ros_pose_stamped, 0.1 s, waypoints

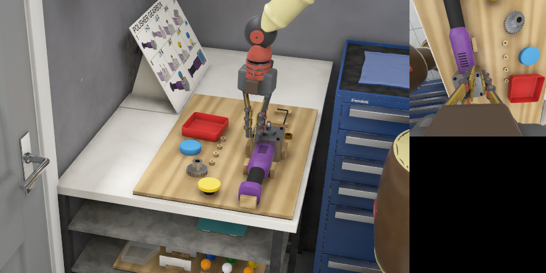R 539 -51 95, 0 0 -100, 98 -18 0, 14. Base. Camera 385 1549 943, 15 -87 -48, -98 -19 2
pose: {position: {x: 0.5390, y: -0.0507, z: 0.0954}, orientation: {x: 0.768, y: 0.641, z: -0.001, w: 0.000}}
gripper: {position: 0.0141}
base: {forward: 0.0000, left: 0.0000, turn_left: 0.000}

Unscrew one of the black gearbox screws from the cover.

pose: {position: {x: 0.5419, y: -0.0517, z: 0.0955}, orientation: {x: 0.907, y: 0.420, z: -0.002, w: 0.000}}
gripper: {position: 0.0136}
base: {forward: 0.0003, left: -0.0001, turn_left: 0.000}
